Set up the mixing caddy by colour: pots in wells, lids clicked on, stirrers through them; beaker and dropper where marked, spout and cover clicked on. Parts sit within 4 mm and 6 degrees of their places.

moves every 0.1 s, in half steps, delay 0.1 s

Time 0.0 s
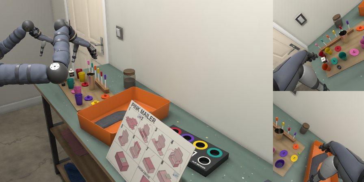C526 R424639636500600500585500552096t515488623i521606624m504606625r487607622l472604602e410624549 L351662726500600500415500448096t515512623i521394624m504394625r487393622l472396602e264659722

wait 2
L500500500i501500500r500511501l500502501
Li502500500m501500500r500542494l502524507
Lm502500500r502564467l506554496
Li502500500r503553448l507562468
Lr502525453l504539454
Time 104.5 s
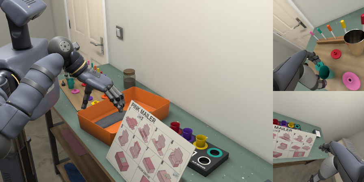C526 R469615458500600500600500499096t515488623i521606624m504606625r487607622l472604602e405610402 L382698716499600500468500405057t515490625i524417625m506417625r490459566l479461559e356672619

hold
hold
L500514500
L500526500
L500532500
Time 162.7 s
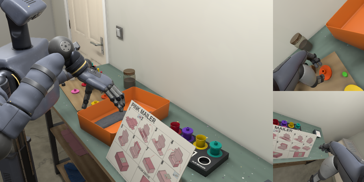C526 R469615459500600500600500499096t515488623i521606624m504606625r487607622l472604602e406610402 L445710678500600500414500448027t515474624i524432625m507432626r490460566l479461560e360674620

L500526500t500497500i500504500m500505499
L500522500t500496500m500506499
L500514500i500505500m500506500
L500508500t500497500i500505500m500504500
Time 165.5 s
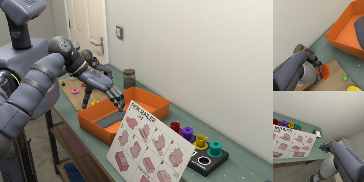C526 R469615459500600500600500499096t515488623i521606624m504606625r487607622l472604602e406610402 L449693673500600500408500462007t515467624i524446625m507444626r490459557l479459552e359668628

L573470431499526502500t501490497i499505498m499506497r500499499
L578488425500526500500
L577498422498526499500
L576500419498526499500i499504499m500505498r499499500
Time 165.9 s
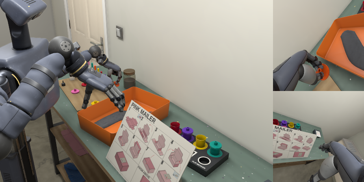C526 R469615459500600500600500499096t515488623i521606624m504606625r487607622l472604602e406610402 L465687658500600500402500480006t515467624i524446625m506445625r490458556l478458551e368666637

L574500419498528499500
L571498415501528498500t501488496i498505498m500506497
L569498414501528498500t501487496i498507498m500507497e571504522
L567500414498528499500t501486495i498507497m500508496
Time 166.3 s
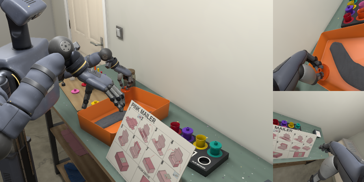C526 R469615459500600500600500499096t515488623i521606624m504606625r487607622l472604602e406610402 L481687640500600501400500501006t515466624i524445625m506444625r490457556l478458551e381667644

L566500411498528499500t501486496
L565500410498530499500m499508496
L563500409498530499500
L559498408498528499500
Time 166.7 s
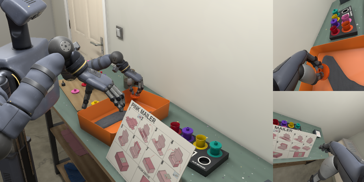C526 R469615459500600500600500499096t515488623i521606624m504606625r487607622l472604602e406610402 L496687621499600500403499523006t515466624i524446625m506445625r489457556l478458551e399666649

L557498407499528497500
L556500404499528497500
L555500402498528499500
L553498401498526499500e591512461
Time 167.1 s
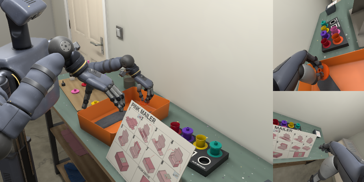C526 R469615459500600500600500499096t515488623i521606624m504606625r487607622l472604602e406610402 L508687600500600501410500543006t515466624i524446625m506445625r489457556l478458551e419663650

L551500400498526499500e586520446
L548502399498526499500e580520436
L546504398498526499500e573518431
L541510398498524499500
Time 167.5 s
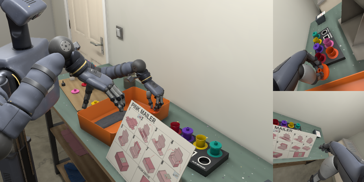C526 R469615459500600500600500499096t515488623i521606624m504606625r487607622l472604602e406610402 L519687579499600500420499560006t515466624i524446625m506445625r489457556l478458551e438666639

L537516403499522497500
L531524418499518497500
L524530434500514500500
L515532459500510500500
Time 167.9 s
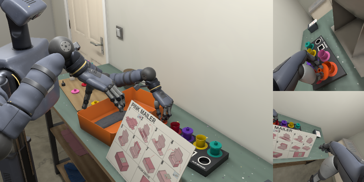C526 R469615458500600500600500499096t515488623i521606624m504606625r487607622l472604602e406610402 L527692559500600500430500572006t515466624i524446625m506445625r489457556l478458551e451669624

L507530479498508499500
L501518494t500488497i499505499m500507497
Lt500491497i499504499m500506497
hold
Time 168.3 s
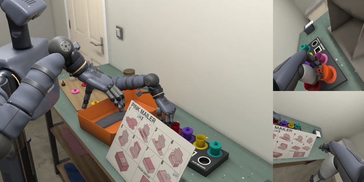C526 R469615459500600500600500499096t515488623i521606624m504606625r487607622l472604602e406610402 L529697555500600500434500575006t515466624i524445626m506445625r489457556l478458551e453670619

Lt500490497
L500500500t501488496i499505498m499507497
L503504499501500498500t501485495i499506497m499508496
L503508499502500496500
L500512500
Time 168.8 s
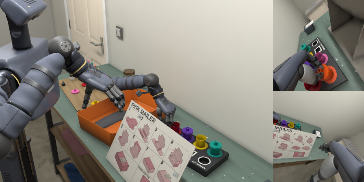C526 R469615459500600500600500499096t515488623i521606624m504606625r487607622l472604602e406610402 L529697555500600500434500575006t515466624i524446625m506445625r489457556l478458551e453670619

L500514500
L500516500
L500514500
L499520502500500500500t501485495i498507498m500509496
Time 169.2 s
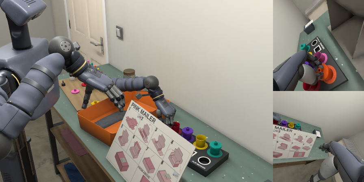C526 R469615459500600500600500499096t515488623i521606624m504606625r487607622l472604602e406610402 L529699555502600500434501575005t515466624i524445625m506445625r489457556l478458551e452671619

L499526502t501484495i498508498m500510495
L499532502t502483494i497510496m499512493
L499536502t503481493i497512495m499512494
L500536500m499511495
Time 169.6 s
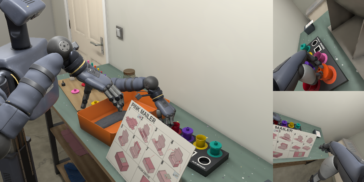C526 R468615459501600500600499499096t515488623i521606624m504606625r487607622l472604602e406610402 L529700555502600500434501575005t514464623i524445626m506444625r489457556l478458551e452671619

L502536501
hold
hold
L504518500t502485495i498507497m500507496
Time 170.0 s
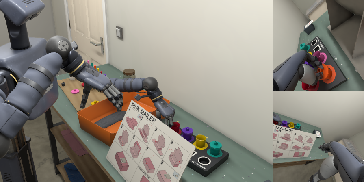C526 R468614459501600500600499499096t515488623i521606624m504606625r487607622l472604602e406610402 L529701555503600500434502575004t514465623i524447625m505445625r489457556l478458551e451672619

L504502502t501495499i499502499m500502499
L504498502t500501500i500499500m500499500
Lt500502500i500498500m500498500
Lt500503500i500497500m500497500
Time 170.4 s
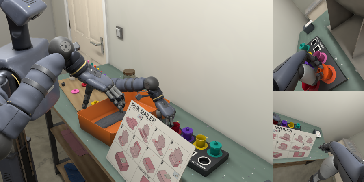C526 R470615459500600500600500499096t515488623i521606624m504606625r487607622l472604602e406610402 L529701555501600500434501575007t514467624i524446625m505444625r489457556l478458551e452671619

Lt500504500i500496500m500496500
Lt500509500i500488500m500489500r500502503l500501504
L502498501t501506500m501490500r500501503l500501503
L500478504500498500500t501503500m501493500r500502507l501502506
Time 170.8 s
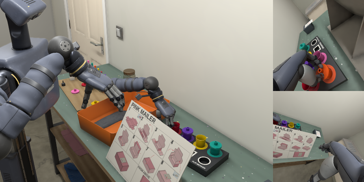C526 R469615459500600500600500499096t515488623i521606624m504606625r487607622l472604602e406610402 L529701555502600500434501575017t514471624i524440625m505439625r490457557l478459551e452671619

R500500500 L500454511500496500500r500500504l501501503
L497442538500492500500l500500503
L492444569500488500500r500500502l500500502
L491456592500486500500
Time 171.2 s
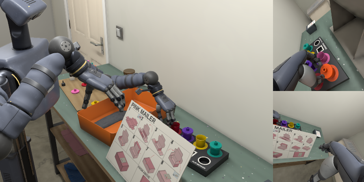C526 R469615458500600500600500499096t515488623i521606624m504606625r487607622l472604602e406610402 L529692559502600501431501573027t515475624i524432625m506432625r490459562l478460557e452669622

R499500502 L489468602500486500500r500500502
L486478605499484502500r500500502l501500501
L481484605499482502500l501500501e452482560
L479488604500482500500r500501501e445482557
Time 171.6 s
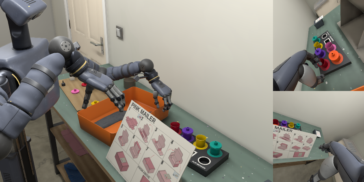C526 R469615459500600500600500499096t515488623i521606624m504606625r487607622l472604602e406610402 L526685580502600500423501564027t515475624i524432625m506432625r490459564l478461558e445664636

L477492605502482501500r500501501e441478555
L472496606502482501500
L469498604500482500500
L465498602500482500500
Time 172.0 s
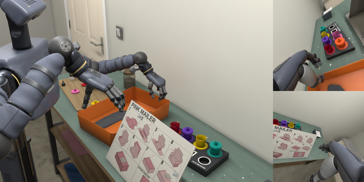C526 R469615458500600500600500499096t515488623i521606624m504606625r487607622l472604602e406610402 L521683603502600501415501553027t515475624i524432625m506432625r490460566l479461559e432659649

L461500601501482503500
L456502598501480503500e434508513
L452502597500480500500
L448502595502480501500
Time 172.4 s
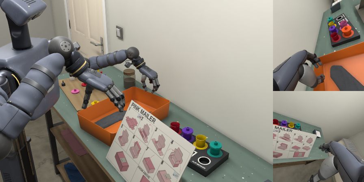C526 R469615459500600500600500499096t515488623i521606624m504606625r487607622l472604602e406610402 L512682625501600500409501541027t515475624i524432625m506432625r490460566l479461559e417658654

L443500593501480503500
L437500591501480503500
L433502586501480503500
L430502583500478500500
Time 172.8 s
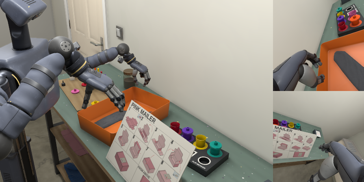C526 R469615459500600500600500499096t515488623i521606624m504606625r487607622l472604602e406610402 L500682646501600500404501526027t515475624i524432625m506432625r490460566l479461559e403661653

L425502579500478500500
L420504575501480503500
L417504571501480503500
L415502566499480502500
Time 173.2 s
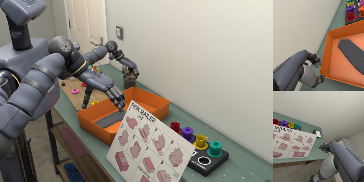C526 R469615459500600500600500499096t515488623i521606624m504606625r487607622l472604602e406610402 L484682663501600501401501511027t515475624i524432625m506432625r490460566l479461559e389665649

L410502562499480502500
L408502558500480500500
L405500553500480500500
L404500550501480503500
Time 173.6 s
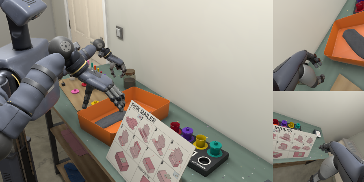C526 R469615459500600500600500499096t515488623i521606624m504606625r487607622l472604602e406610402 L464683677501600500400501496027t515475624i524432625m506432625r490460566l479461559e377666643

L402500547501480503500
L399500542500480500500
L399500537500480500500
L399500533499482502500
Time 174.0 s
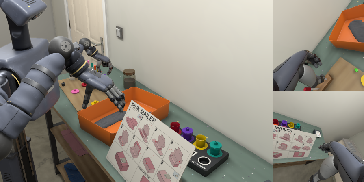C526 R469615459500600500600500499096t515488623i521606624m504606625r487607622l472604602e406610402 L443682687501600500402501480027t515475624i524432625m506432625r490460566l479461559e365666636

L396502529499482502500
L395504527500482500500
L396508525500482500500
L397520521499484502500
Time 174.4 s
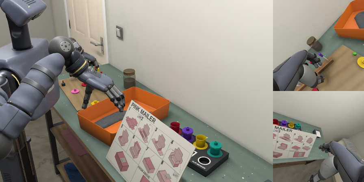C526 R469615459500600500600500499096t515488623i521606624m504606625r487607622l472604602e406610402 L420683694501600500406501467027t515475624i524432625m506432625r490460566l479461559e355665628

L401536518499484502500
L414556513500484500500
L431572509500484500500
L456578505499488502500
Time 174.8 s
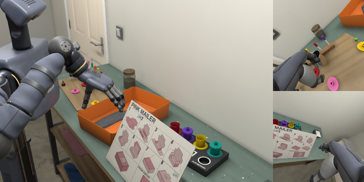C526 R469615459500600500600500499096t515488623i521606624m504606625r487607622l472604602e406610402 L399690698501600500411500455027t515475624i524432625m506432625r490460566l479461559e349665619

L478574501501490503500
L493558501502492501500
L498542499e516518487
L500522500
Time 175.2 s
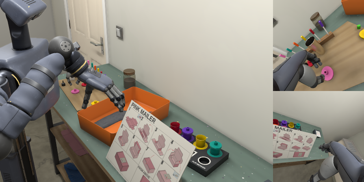C526 R469615459500600500600500499096t515488623i521606624m504606625r487607622l472604602e406610402 L392706699500600500415500448027t515475624i524432625m506432625r490460566l479461559e350669613

hold
hold
hold
hold
L502510501
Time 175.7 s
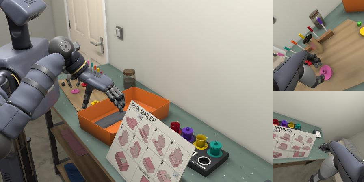C526 R469615459500600500600500499096t515488623i521606624m504606625r487607622l472604602e406610402 L392709699500600500415500448027t515475624i524432625m506432625r490460566l479461559e352671613

L500522500
L500528500
L500528500t500498500i499503500m500504500
L500522500t500497500i499504500
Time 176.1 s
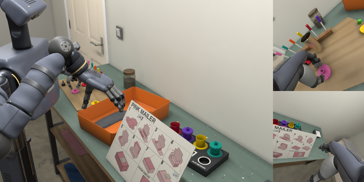C526 R469615459500600500600500499096t515488623i521606624m504606625r487607622l472604602e406610402 L392712699500600500415500448027t515475624i524432625m506432625r490460566l479461559e353672612

L500514500i500504500m500505500
L501508498t500497500i500504500m500505500
Li500504500m500505500
L500500500t500497500i500504500m500505500
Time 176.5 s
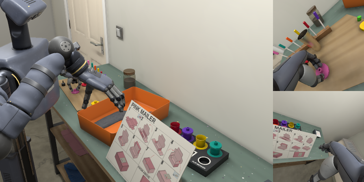C526 R469615459500600500600500499096t515488623i521606624m504606625r487607622l472604602e406610402 L392716699500600500415500448020t515472624i524436625m506437625r490460566l479461559e354673612

Li500504500m500505500
Lt500497500i500504500m500505500
Lt500497500i500505500m500505500
Lt500501500i500505500m500505500
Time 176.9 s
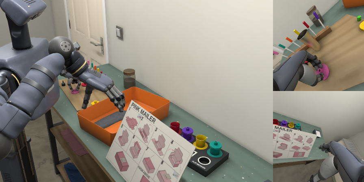C526 R469615459500600500600500499096t515488623i521606624m504606625r487607622l472604602e406610402 L392716699500600500415500448012t515469624i524441625m506443625r490460566l479461559e354673612

Li500505500m500500499
Li500505500m500499499
Lt500495499i500501499m500502499
Lt500490498i499502498m500506498r500500498l500500498
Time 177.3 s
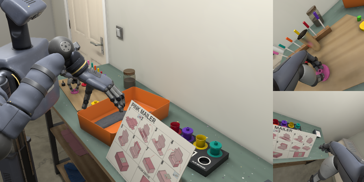C526 R469615458500600500600500499096t515488623i521606624m504606625r487607622l472604602e406610402 L392716699500600500415500448010t515471624i524447626m506445625r490460566l479461559e354673612

Lt501491499i499500499m500505499r500500497
Li499502499l501500497
Lt501492498i499503499m499505498r500500497
Lt500491497i499505498m499506497r500500497l501499498
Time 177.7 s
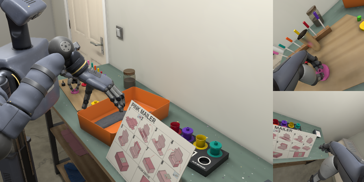C526 R469615458500600500600500499096t515488623i521606624m504606625r487607622l472604602e406610402 L392716699500600500415500448008t516468624i524446625m507446625r490460564l479461557e354673612

Ll500500498
Lr500500497l500500498
L500496500m500505498l500500498
L500474500
